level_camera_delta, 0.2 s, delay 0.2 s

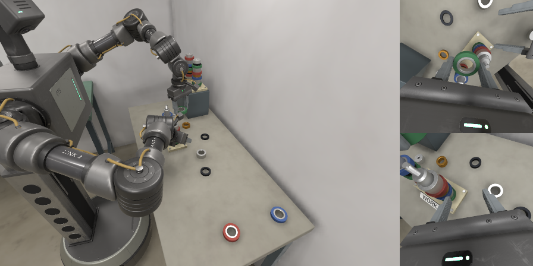R -77 562 670, 29 70 65, 91 0 -41, 72. L -85 472 785, 1 100 0, -66 1 -75, 57. Base. Camera 667, 1 62 78, 100 -1 0

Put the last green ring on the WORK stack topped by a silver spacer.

R568530491500513500500 L466502463500511501490 B500500500
